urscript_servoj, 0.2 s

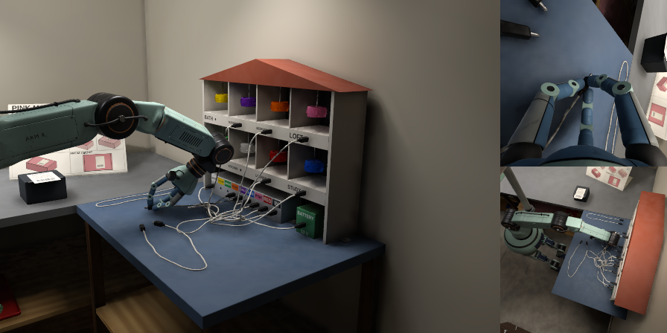R joints -7 64 43 -154 -103 93, 494 175 26, -64 37 -68, 13 92 37, 9, tips 0 -7 146, 13 7 147, -8 14 146. Torso joints 208. Base. Camera -17 -975 454, 58 78 -24, 80 -59 1
servoj([-0.1200, 1.1169, 0.7432, -2.6914, -1.7936, 1.6292])
rq_move(239)
set_thumb([0.000, -0.007, 0.146])
set_index([0.013, 0.007, 0.147])
set_middle([-0.008, 0.014, 0.146])
set_torso([0.208])
set_base([0.000, 0.000, 0.0000])

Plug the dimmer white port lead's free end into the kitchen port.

servoj([-0.0666, 0.9445, 1.0487, -2.5711, -1.5925, 1.7095])
rq_move(255)
set_thumb([0.000, 0.007, 0.138])
set_middle([0.004, -0.005, 0.135])
